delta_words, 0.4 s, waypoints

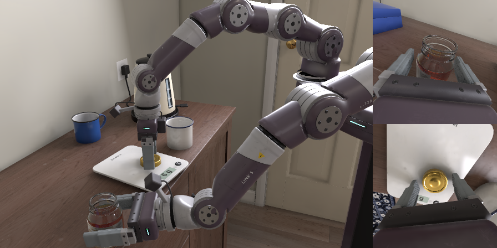R -106 459 833, 0 100 -1, -2 1 100, 78. L -182 451 556, -99 15 3, 3 0 100, 94. Camera 1336, -1 40 92, 100 1 0

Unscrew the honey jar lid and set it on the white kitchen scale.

R right 16 up 52 away 6 L right 60 up 9 near 2
